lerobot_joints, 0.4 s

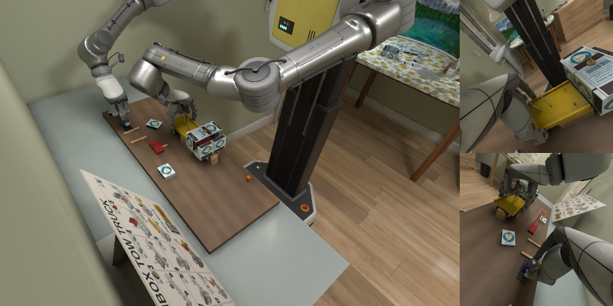R joints 56 59 -68 81 119 -56 -72, 641 -296 921, -1 4 -100, 4 100 4, 7, tips 16 34 135, 17 66 136, 7 47 80, -11 44 71. L joints 70 2 -71 67 103 -96 -98, 490 -133 928, -1 5 -100, 100 7 -1, 48, tips 12 -8 134, 16 -94 136, 7 -49 68, -11 -46 60. Torso joints 845. Base. Camera 879 525 1535, -49 -51 -70, -77 64 7
{"right_j1.pos": 55.9, "right_j2.pos": 59.0, "right_j3.pos": -68.0, "right_j4.pos": 80.7, "right_j5.pos": 119.1, "right_j6.pos": -56.2, "right_j7.pos": -71.8, "right_grip.pos": 6, "right_thumb_x.pos": 15.8, "right_thumb_y.pos": 33.8, "right_thumb_z.pos": 134.5, "right_index_x.pos": 16.6, "right_index_y.pos": 66.1, "right_index_z.pos": 136.1, "right_middle_x.pos": 6.7, "right_middle_y.pos": 47.1, "right_middle_z.pos": 80.2, "right_ring_x.pos": -10.8, "right_ring_y.pos": 43.7, "right_ring_z.pos": 70.9, "left_j1.pos": 70.4, "left_j2.pos": 2.3, "left_j3.pos": -70.7, "left_j4.pos": 66.8, "left_j5.pos": 102.8, "left_j6.pos": -95.8, "left_j7.pos": -98.5, "left_grip.pos": 46, "left_thumb_x.pos": 11.5, "left_thumb_y.pos": -7.6, "left_thumb_z.pos": 134.0, "left_index_x.pos": 16.4, "left_index_y.pos": -94.3, "left_index_z.pos": 135.7, "left_middle_x.pos": 7.0, "left_middle_y.pos": -48.5, "left_middle_z.pos": 67.8, "left_ring_x.pos": -10.7, "left_ring_y.pos": -46.3, "left_ring_z.pos": 60.4, "t1.pos": 844.6, "forward.pos": 0.0, "left.pos": 0.0, "turn_left.pos": 0.0}

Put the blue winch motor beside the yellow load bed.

{"right_j1.pos": 55.9, "right_j2.pos": 59.0, "right_j3.pos": -68.0, "right_j4.pos": 80.7, "right_j5.pos": 119.1, "right_j6.pos": -56.2, "right_j7.pos": -71.8, "right_grip.pos": 0, "right_thumb_x.pos": 16.7, "right_thumb_y.pos": 45.3, "right_thumb_z.pos": 132.3, "right_index_x.pos": 18.3, "right_index_y.pos": 54.5, "right_index_z.pos": 132.8, "right_middle_x.pos": 6.7, "right_middle_y.pos": 47.1, "right_middle_z.pos": 76.1, "right_ring_x.pos": -10.8, "right_ring_y.pos": 43.7, "right_ring_z.pos": 67.9, "left_j1.pos": 70.5, "left_j2.pos": 2.3, "left_j3.pos": -70.6, "left_j4.pos": 66.8, "left_j5.pos": 102.8, "left_j6.pos": -95.9, "left_j7.pos": -98.5, "left_grip.pos": 49, "left_thumb_x.pos": 11.5, "left_thumb_y.pos": -5.6, "left_thumb_z.pos": 134.0, "left_index_x.pos": 16.4, "left_index_y.pos": -96.3, "left_index_z.pos": 135.6, "left_middle_x.pos": 7.0, "left_middle_y.pos": -47.5, "left_middle_z.pos": 69.8, "left_ring_x.pos": -10.7, "left_ring_y.pos": -45.3, "left_ring_z.pos": 62.4, "t1.pos": 844.6, "forward.pos": 0.0, "left.pos": -0.1, "turn_left.pos": 0.0}
